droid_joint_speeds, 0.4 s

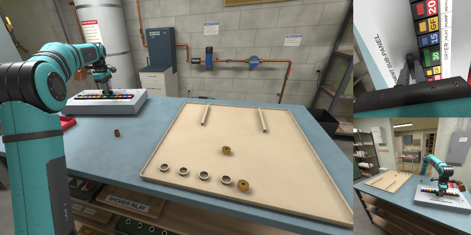R joints -48 23 69 0 87 -75, 619 615 960, 0 0 -100, -84 -54 0, 14. Base. Camera 191 -280 1268, 66 57 -49, 63 -78 -6

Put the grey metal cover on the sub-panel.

[0.00, 0.00, 0.01, 0.01, -0.02, 0.00, 0.73, 0.000, 0.000, 0.000]
